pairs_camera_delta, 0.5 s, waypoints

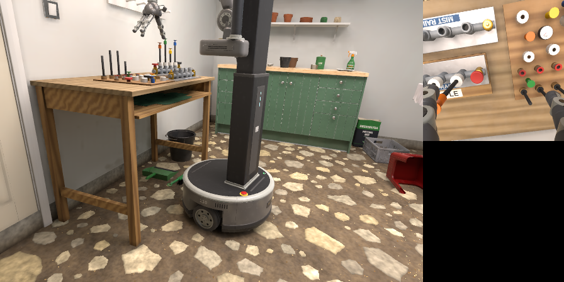R -361 -660 1560, -5 95 32, -53 25 -81, 152, tips 0 -93 176, 30 123 159, 0 90 178, -30 123 159. Base. Camera 999, 5 -95 -32

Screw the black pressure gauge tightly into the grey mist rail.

position x=+0 y=-3 z=-1 grip=-29 thumb thumb_x=+0 thumb_y=+18 thumb_z=+0 index index_x=+0 index_y=+2 index_z=-1 middle middle_x=+0 middle_y=-21 middle_z=+0 ring ring_x=+0 ring_y=+2 ring_z=-1
